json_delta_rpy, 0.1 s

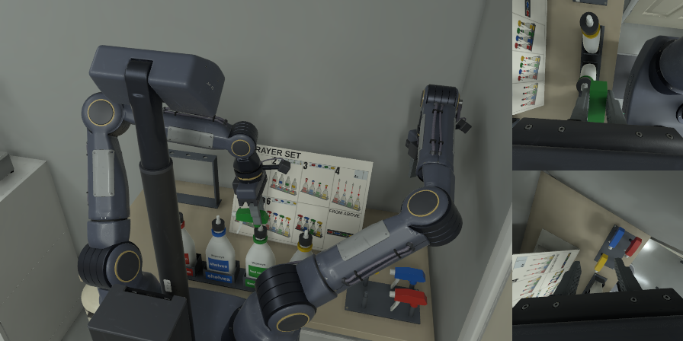R 454 -476 1198, 1 0 -100, -84 -55 0, 52. L 296 -89 1129, 0 -17 -99, -100 -1 0, 23. Base. Camera -577 -304 1891, 80 20 -57, 24 -97 -1

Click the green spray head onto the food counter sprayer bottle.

{"left": {"position": {"x": 6.4, "y": -0.9, "z": -0.8}, "grip": 0.00}}
